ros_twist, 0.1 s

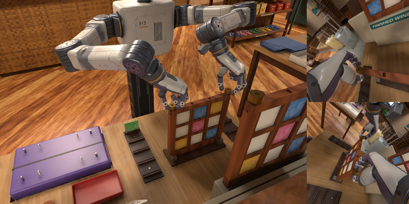R 631 -128 278, 0 1 -100, 15 99 0, 19, tips 16 27 125, 24 61 125, 7 62 126, -10 40 66, -21 39 59. L 630 101 277, 0 -1 -100, -81 -58 0, 29, tips 15 -24 124, 23 -68 125, 6 -69 126, -10 -40 66, -21 -40 59. Base. Camera 1135 -394 719, -74 29 -60, 38 92 -3

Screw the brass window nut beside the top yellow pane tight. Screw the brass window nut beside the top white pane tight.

right_twist: {linear: {x: 0.000, y: 0.000, z: 0.000}, angular: {x: 0.00, y: 0.00, z: 0.00}}
right_gripper: {position: 0.002}
right_thumb: {thumb_x: 0.011, thumb_y: 0.052, thumb_z: -0.021}
right_index: {index_x: 0.000, index_y: -0.021, index_z: -0.002}
right_middle: {middle_x: 0.000, middle_y: -0.025, middle_z: -0.009}
right_ring: {ring_x: 0.000, ring_y: 0.000, ring_z: -0.010}
right_little: {little_x: 0.000, little_y: 0.000, little_z: 0.000}
left_twist: {linear: {x: 0.006, y: 0.000, z: 0.004}, angular: {x: -0.01, y: -0.01, z: 2.12}}
left_gripper: {position: 0.020}
left_thumb: {thumb_x: 0.000, thumb_y: 0.000, thumb_z: 0.000}
left_index: {index_x: 0.000, index_y: 0.000, index_z: 0.000}
left_middle: {middle_x: 0.000, middle_y: 0.000, middle_z: 0.000}
left_ring: {ring_x: 0.000, ring_y: 0.000, ring_z: 0.000}
left_little: {little_x: 0.000, little_y: 0.000, little_z: 0.000}
cmd_vel: {linear: {x: 0.000, y: 0.000}, angular: {z: 0.00}}
